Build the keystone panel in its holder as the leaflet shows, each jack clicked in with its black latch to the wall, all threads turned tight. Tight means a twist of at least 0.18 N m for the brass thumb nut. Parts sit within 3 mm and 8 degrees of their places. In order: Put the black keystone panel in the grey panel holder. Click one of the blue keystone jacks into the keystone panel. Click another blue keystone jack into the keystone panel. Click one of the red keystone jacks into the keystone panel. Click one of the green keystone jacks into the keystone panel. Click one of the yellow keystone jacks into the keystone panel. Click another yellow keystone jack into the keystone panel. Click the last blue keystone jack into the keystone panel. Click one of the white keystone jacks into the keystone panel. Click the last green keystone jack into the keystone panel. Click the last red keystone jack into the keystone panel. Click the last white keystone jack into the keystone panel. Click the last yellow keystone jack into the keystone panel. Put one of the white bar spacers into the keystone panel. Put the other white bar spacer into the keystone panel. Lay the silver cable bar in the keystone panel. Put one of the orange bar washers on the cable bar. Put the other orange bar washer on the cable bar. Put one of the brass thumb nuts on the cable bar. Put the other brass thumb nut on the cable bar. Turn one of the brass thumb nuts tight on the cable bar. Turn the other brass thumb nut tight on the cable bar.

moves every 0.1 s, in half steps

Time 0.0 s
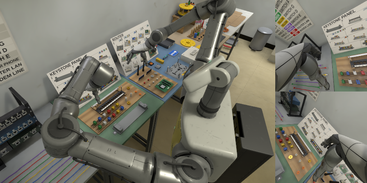C545 R510680489500600500404500526104t509490633i525612635m507613635r489613631e604580471 L447682413500600500596500474104t509510633i525388635m506387635r489387631e453624320

R503498497 L502498496
B497500495
B490499484
B481497468
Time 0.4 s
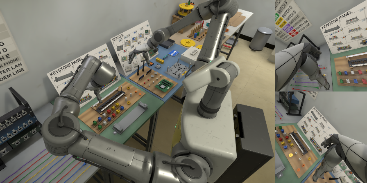C545 R516681491501600500404501529104t509490633i525612635m507613635r489613631e608580470 L450683416501600500596499471104t509510633i525388635m506387635r489387631e454624322

B472496452
B465496440
R509496498 B460496432
B458495429
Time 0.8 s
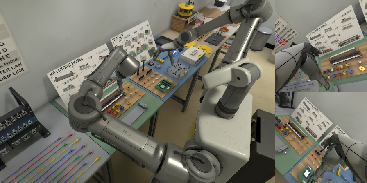C545 R559681498500600500411500546104t509490633i525612635m507613635r489613631e642580462 L481682436500600500589500454104t509510633i525388635m506387635r489387631e465624341

B458495429
B462496435
L497500497 B468497444
B475497457
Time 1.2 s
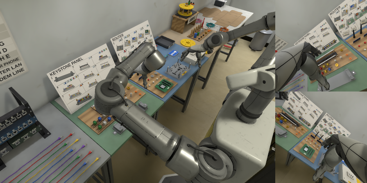C545 R600680496500600500421500561104t509490633i525612635m507613635r489613631e677580446 L513682449500600500579500439104t509510633i525388635m506387635r489387631e481624360

B484498472
hold
hold
hold
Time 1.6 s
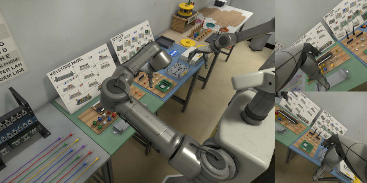C545 R607681495500600500423500564104t509490633i525612635m507613635r489613631e685580441 L518683452500600500577500437104t509510633i525388635m506387635r489387631e486624365

hold
hold
hold
hold
